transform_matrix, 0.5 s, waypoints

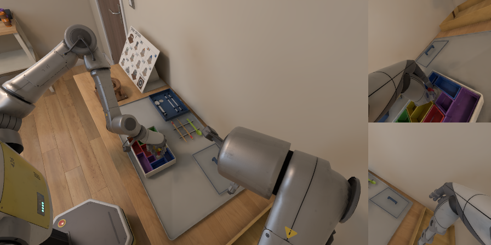R 644 -341 389, 0 0 -100, 100 0 0, 104, tips 9 -10 133, 25 112 135, 7 113 135, -11 113 131. L 555 7 62, 4 -3 -100, -90 44 -5, 2, tips 16 -38 134, 17 -63 136, 7 -49 67, -11 -47 60. Base. Camera 386 -401 802, 39 52 -76, 84 -54 6
right matrix: -0.001 1.000 -0.002 0.644 1.000 0.001 0.002 -0.341 0.002 -0.002 -1.000 0.389; gripper: 0.104; thumb: 0.009 -0.010 0.133; index: 0.025 0.112 0.135; middle: 0.007 0.113 0.135; ring: -0.011 0.113 0.131
left matrix: -0.443 -0.896 0.037 0.555 -0.896 0.442 -0.030 0.007 0.010 -0.047 -0.999 0.062; gripper: 0.002; thumb: 0.016 -0.038 0.134; index: 0.017 -0.063 0.136; middle: 0.007 -0.049 0.067; ring: -0.011 -0.047 0.060
base: 0.000 0.000 0.000

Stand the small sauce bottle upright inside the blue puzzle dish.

left matrix: -0.443 -0.896 0.037 0.556 -0.897 0.442 -0.030 0.006 0.011 -0.047 -0.999 0.061; gripper: 0.008; thumb: 0.015 -0.032 0.134; index: 0.016 -0.068 0.136; middle: 0.007 -0.049 0.066; ring: -0.011 -0.047 0.059
